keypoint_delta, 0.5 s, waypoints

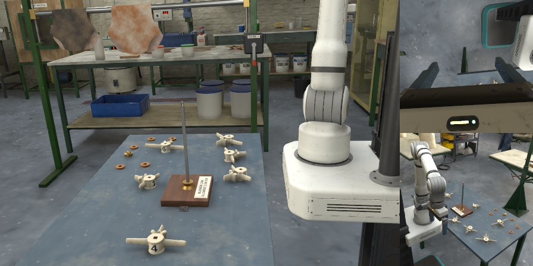R 528 146 1392, 0 100 0, -15 0 -99, 110. Base. Camera 557, -2 33 94, 100 6 0

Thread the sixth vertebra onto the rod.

R434537496495500449491500556 B500500500
